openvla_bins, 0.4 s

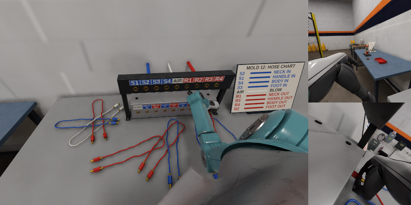R 338 60 795, 18 57 80, 97 -22 -5, 4, tips 18 33 107, 18 60 108, 7 46 62. L -588 381 154, -30 9 95, 95 8 29, 72, tips 15 12 123, 16 -106 124, 6 -44 74. Base. Head -42 42. Camera 1450, 0 -74 -67

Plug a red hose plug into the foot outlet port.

127 127 130 129 124 133 0 128 128 128 128 128 128 128 128 128 128 128 128 128 128 128 191 128 128 128 128 128 128 128 128 128 128 128 128 128 128
